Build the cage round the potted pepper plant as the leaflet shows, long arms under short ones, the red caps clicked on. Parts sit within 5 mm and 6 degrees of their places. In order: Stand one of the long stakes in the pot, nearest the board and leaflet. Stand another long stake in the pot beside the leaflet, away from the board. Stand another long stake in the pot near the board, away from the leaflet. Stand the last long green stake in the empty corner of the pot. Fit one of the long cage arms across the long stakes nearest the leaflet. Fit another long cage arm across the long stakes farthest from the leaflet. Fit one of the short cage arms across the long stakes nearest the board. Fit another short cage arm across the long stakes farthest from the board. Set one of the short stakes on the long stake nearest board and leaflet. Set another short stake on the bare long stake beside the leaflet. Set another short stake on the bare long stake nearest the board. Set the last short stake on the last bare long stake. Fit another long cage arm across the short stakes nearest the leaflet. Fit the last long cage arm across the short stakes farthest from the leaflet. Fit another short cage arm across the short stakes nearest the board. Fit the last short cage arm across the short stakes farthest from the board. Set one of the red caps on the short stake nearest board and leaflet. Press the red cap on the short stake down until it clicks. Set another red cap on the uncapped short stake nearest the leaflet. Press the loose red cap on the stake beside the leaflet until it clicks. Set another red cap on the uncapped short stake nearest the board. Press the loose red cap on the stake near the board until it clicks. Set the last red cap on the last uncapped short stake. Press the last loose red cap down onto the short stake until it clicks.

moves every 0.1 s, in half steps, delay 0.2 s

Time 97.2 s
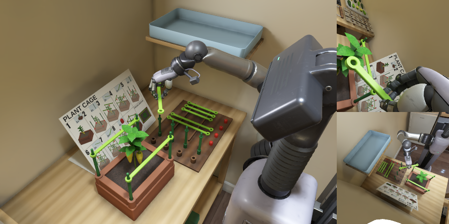C541 R492632426489599499401489491006t512530604i521548605m505549605r492528555e587622432

R466476448500458500500
R473510460500460500500
R483540475500460500500
R493566495500458500500e491530508
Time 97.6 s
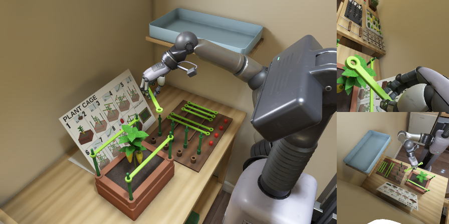C541 R486627417490599496407489466006t512530604i521548605m505549605r492528555e578618432

R502580509500456500500e492540509
R507584518500452500500
R509586521500450500500
R509586518500450500500
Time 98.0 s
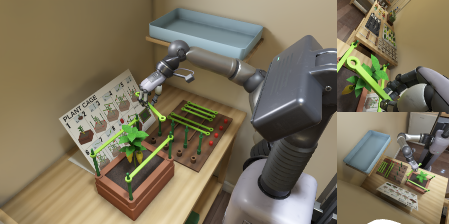C541 R486639418491599494418489444006t512530604i521548605m505549605r492528555e577624434

R507580512500456500500
R504556505502468499500
hold
hold
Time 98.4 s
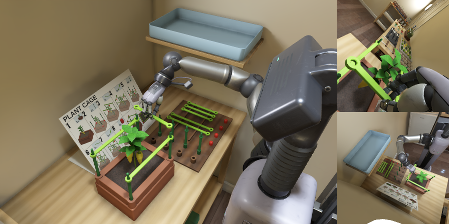C541 R487653420493599491435489425006t512530604i521548605m505549605r492528555e575628434

hold
hold
R502506499501500502500
R503514497503500503500
R503518497
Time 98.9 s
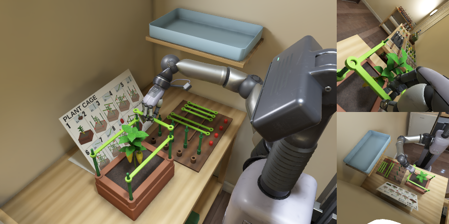C541 R488654420493599492437490423006t512530604i521548605m505549605r492528555e574629434

R502514496
R500510497
R500510497
R500510497
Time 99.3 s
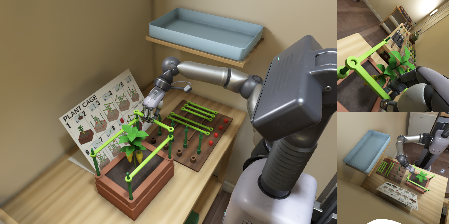C541 R488656420492599493438489422006t512530604i521548605m505549605r492528555e575629434

R500510497
R500512497
R500514497
R500516497
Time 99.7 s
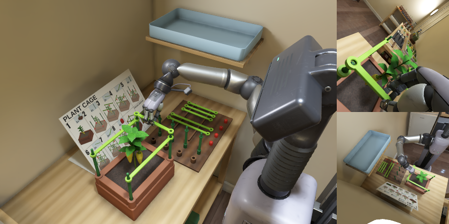C541 R488658420492599493438489423006t512530604i521548605m505549605r492528555e576630435

R500516497
hold
hold
hold
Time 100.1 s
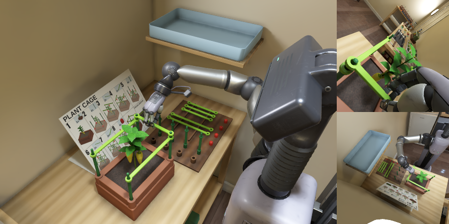C541 R488661420492599493438489423006t512530604i521548605m505549605r492528555e576631435

hold
R499508498t501512496i499494498m500494498
R499514498t501500500i500499500m500499500
R499514498t500498500i500502500m500501500
Rt500498500i500503500m500503500
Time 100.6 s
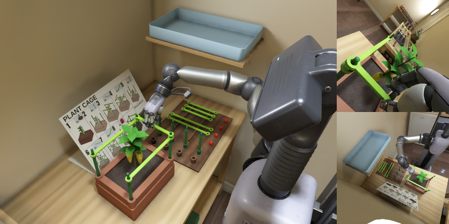C541 R488662420492599493438489423007t512529604i521548605m505550605r492528555e576631435

R500498497t500498500i500503500
R500490497500502500500i500502500
R500462497500510500500t500499500i500502500r500501500
R499434496500518500500i499502500m500501500r500503500
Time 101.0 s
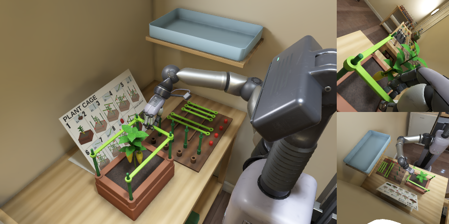C541 R488664420492599493438489423013t512526604i521551605m505552605r492528555e576631435

R499410493502530499500r500504501
R500402487502540499500r500504501e510474497
R499400486502548499500
R501402486502550499500
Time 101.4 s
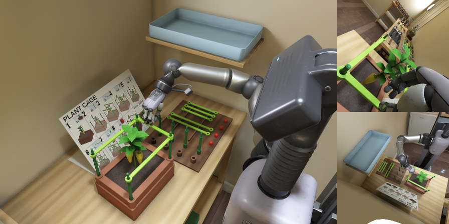C541 R488653420492599494429490430015t512526604i520553605m505553605r492531555e578627434

R505406493500548500500
R511414501500544500500t500499501
R518434516499540498500
R527456530500536497500
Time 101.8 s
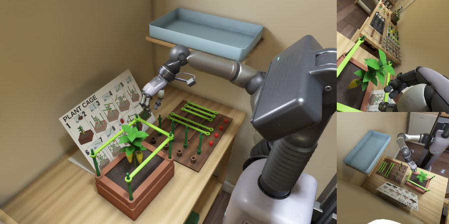C541 R488639418491600497414491450015t512526604i520553605m505553605r492533556e579624433

R534486542500538497500
R540512550502538499500
R541536554500544500500
R543554556500546500500
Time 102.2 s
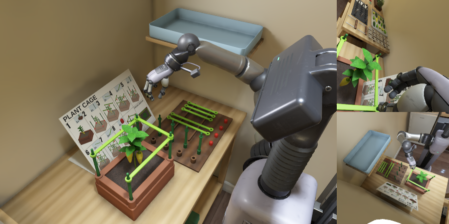C541 R493631424492600499404492474016t512525605i520553605m505553605r492533556e585622432

R540564555500548497500
R538570554500548497500
R536570553500550497500
R534572552500550497500
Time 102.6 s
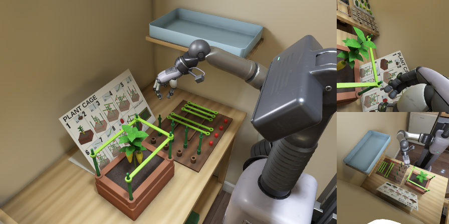C541 R500639434492600501400492500016t512525605i520553605m505553605r492533556e595628431

R533572553500550497500
R534572555499550498500
R533570556499550498500
R533570556499550498500
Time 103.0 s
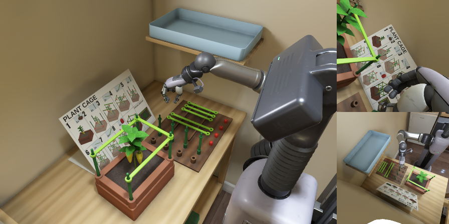C541 R505650442494600502403494525016t512525605i520553605m505553605r492533556e601632430

R534568558500550497500
R534570558500550497500
R535568559500550500500
R536566561500550500500
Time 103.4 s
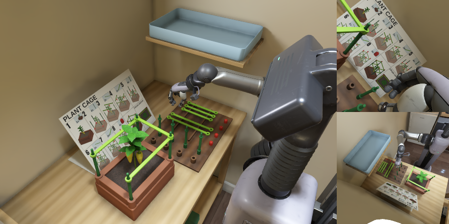C541 R512664453496600503417495555016t512525605i520553605m505553605r492533556e606636428

R538562562500550500500
R539560564499548498500
R540558565499548498500
R541556567499550498500
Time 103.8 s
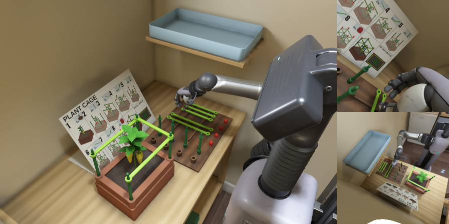C541 R517674462497600503433495575016t512525605i520553605m505553605r492533556e608638427

R543552568499550498500
R544548570499550498500
R546544573499550498500
R546540573500550500500
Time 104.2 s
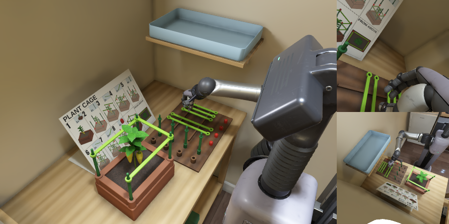C541 R526685475499600503461497592016t512525605i520553605m505553605r492533556e607638427

R548536575500550500500
R549536573500550500500
R550534575499550498500
R550534575499550498500
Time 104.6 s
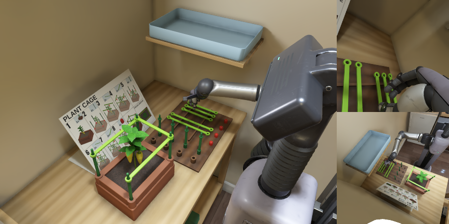C541 R534692487499600502489498599016t512525605i520553605m505553605r492533556e603638429

R550534575500550500500
R549536573500548500500
R548540572500548500500
R544548567500548500500
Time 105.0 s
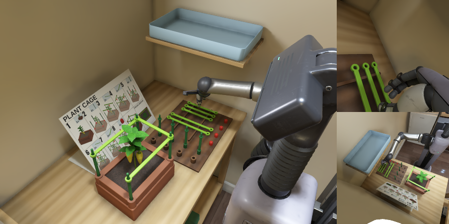C541 R542697499500600501515499599016t512525605i520553605m505553605r492533556e598637431

R537556555500548500500
R527558540500542500500
R516542523501530502500e451532503
hold
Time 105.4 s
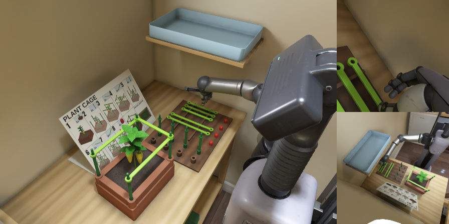C541 R550707511500600500545500589016t512525605i520553605m505553605r492533556e584638434

hold
hold
hold
hold
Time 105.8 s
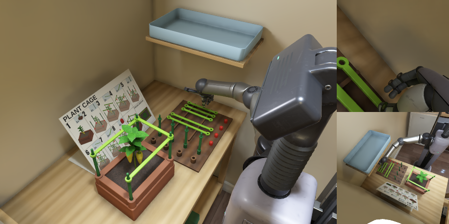C541 R551711513500600500553500585016t512525605i520553605m505553605r492533556e581641435

R499512498499498498500
R499526498
R499534496
R500530497
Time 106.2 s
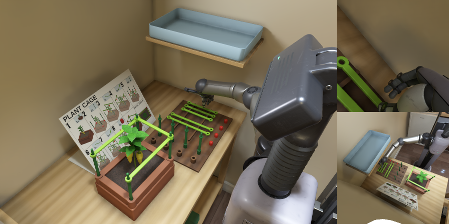C541 R551712513500600500553500585016t512525605i520553605m505553605r492533556e581641435

R500522497
hold
R499506498
hold
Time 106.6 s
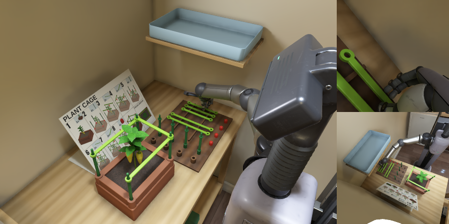C541 R551717513500600500553500585016t512525605i520553605m505553605r492533556e578644435

hold
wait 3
R502496496t500507500i500495500m500495500
hold
Rt500507500i500495500m500495500
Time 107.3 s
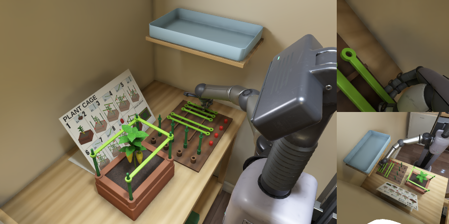C541 R551718513500600500552500585014t512526605i520553605m505553605r492533556e578644434

Rt501503499i500499499m500499499
R500498497t501512496i499495498m500495497r500501499
Rt503521491i498490496m500491495r500500497
Rt503527488i497487495m499487494
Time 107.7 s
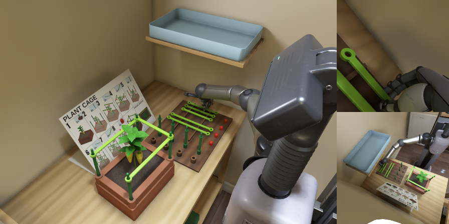C541 R552718513500600500553500585009t512528605i520550606m505550606r492533556e579644435

Rr500500497
Rm499487494r500500498
Ri498487495r500500498
Rm500488494r500497500
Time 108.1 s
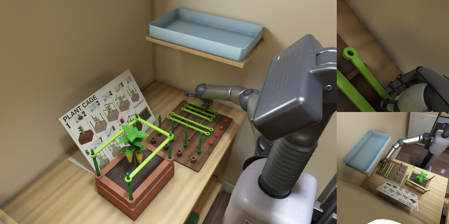C541 R552718513500600500552500585006t512531605i519550605m504549605r492534552e579644434

hold
hold
Rr500498501
Rr500498501
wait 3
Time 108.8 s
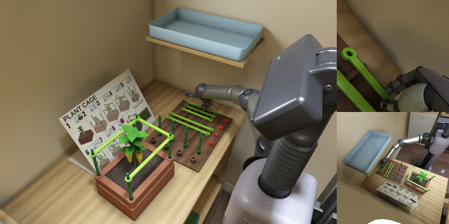C541 R552718513500600500552500585006t512530605i519550605m506549605r492529553e579644434

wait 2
R500476497
R498452494500496500500
R491430486503486500500
R483422473503472500500
R469424456500462500500
R457428440500456500500
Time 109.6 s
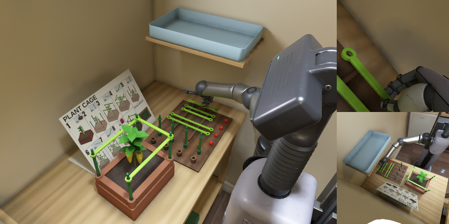C541 R551710512500600500549500587006t512530605i519550605m506549605r492529553e585640434

R446436428500452500500
R443444420500450500500
R440450417500450500500
R438454414500452500500
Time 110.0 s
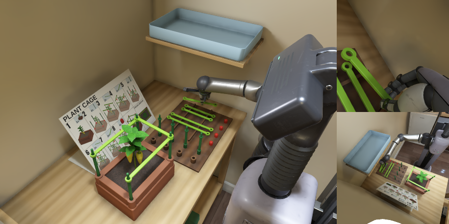C541 R545700504500600501529499596006t512530605i519550605m506549605r492529553e594637432

R439456413500452500500
R440458410500452500500
R443458410500452500500
R444456412500452500500
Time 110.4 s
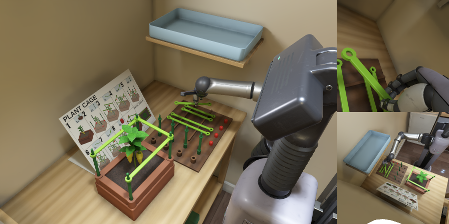C541 R533691489500600501497499600006t512530605i519550605m506549605r492529553e602637430

R448452411500452500500
R451450411500450500500
R455444410500450500500
R461440413500452500500
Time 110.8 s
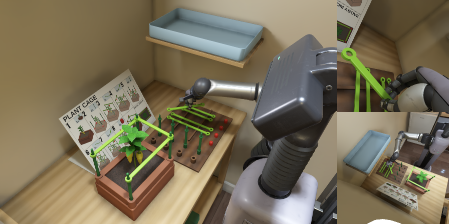C541 R525685476500600502472499596006t512530605i519550605m506549605r492529553e604637429

R466434414500452500500
R470430416500452500500
R474426418498450501500
R476422419498450501500
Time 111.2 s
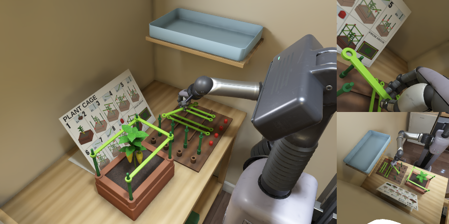C541 R518675461499600502446498584006t512530605i519550605m506549605r492529553e605637428

R474422421498452501500
R473424419500452500500
R466426420500452500500
R461428421500450500500
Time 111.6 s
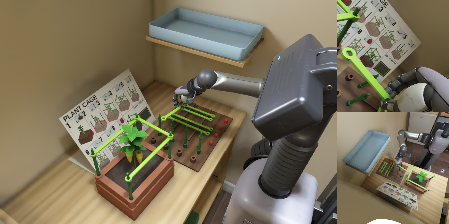C541 R513661446498600501423498563006t512530605i519550605m506549605r492529553e605635428

R455434418500450500500e459474516
R450438419500452500500
R445446419500452500500
R437448420500452503500
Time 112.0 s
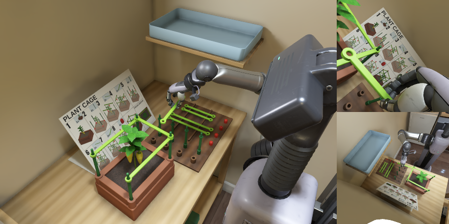C541 R506649433498600501408498538006t512530605i519550605m506549605r492529553e598630431

R433454418500452503500
R432458419498452501500
R429464419500452500500
R427468420500452500500
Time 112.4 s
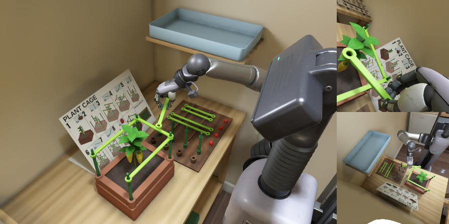C541 R496641420497600501401497511006t512530605i519550605m506549605r492529553e587623432

R423474418500452503500
R422480419498450501500
R422486419498450501500e405484487
R422494419500452500500e401492483
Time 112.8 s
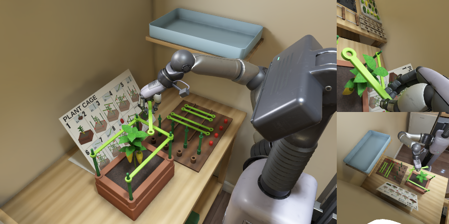C541 R483636407497600500401497483006t512530605i519550605m506549605r492529553e572617432

R422502419500452503500
R422510419500452503500
R423524424500452503500
R427538426500452500500
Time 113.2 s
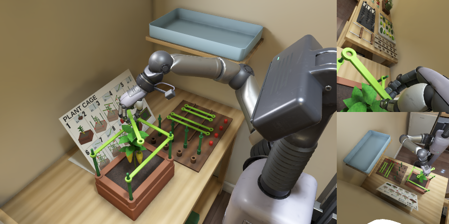C541 R470635394497600499410497456006t512530605i519550605m506549605r492529553e555615428

R433554436500452500500
R442566444498454501500e424544469
R457576460498456501500
R470578473498462501500
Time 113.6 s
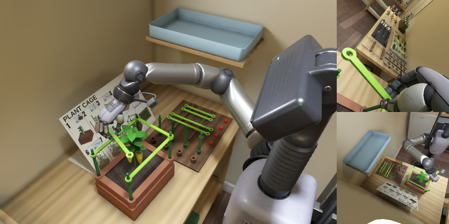C541 R457642382498600498426497432006t512530605i519550605m506549605r492529553e540619423

R486556486501474502500
hold
hold
hold
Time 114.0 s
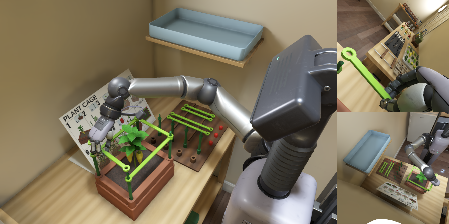C541 R452653378498600496441496420006t512530605i519550605m506549605r492529553e534625420

R500498497500500500500
hold
hold
hold
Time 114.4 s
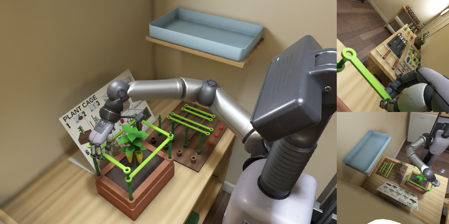C541 R452654378497600497442496418006t512530605i519550605m506549605r492529553e534625420

hold
hold
R503498497
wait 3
R502508499496500501500
R502514499494500502500
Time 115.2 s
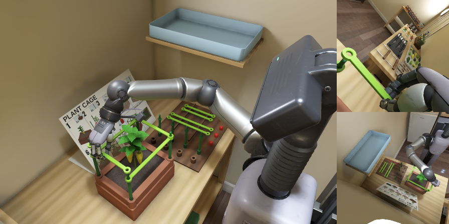C541 R453654378498600497442496418006t512530605i519550605m506549605r492529553e534625420

R502518499494500502500
R500514500
R500512497
R500510497
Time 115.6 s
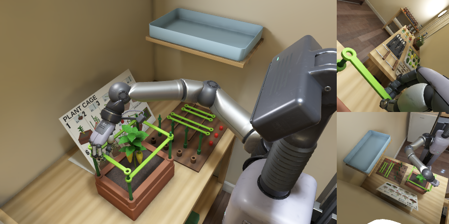C541 R453657378496600494442493419006t512530605i519550605m506549605r492529553e535627421

R500510497
R500510497
R500512497
R500514497
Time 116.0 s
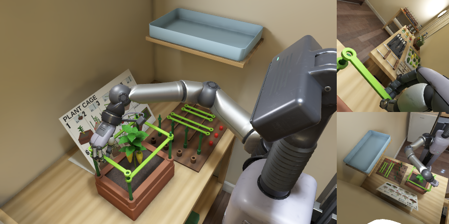C541 R453658378496600494442493419006t512530605i519550605m506549605r492529553e535628422

R502516499
R502516499
R502512499
hold
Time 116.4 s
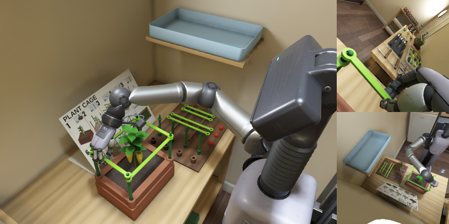C541 R453661378496600494442493419006t512530605i519550605m506549605r492529553e535629422

hold
hold
R500504497t502520493i499490497m499491496
R500510497t501507498i500497499m500497499
R500512497t500499500i500501500m500501500
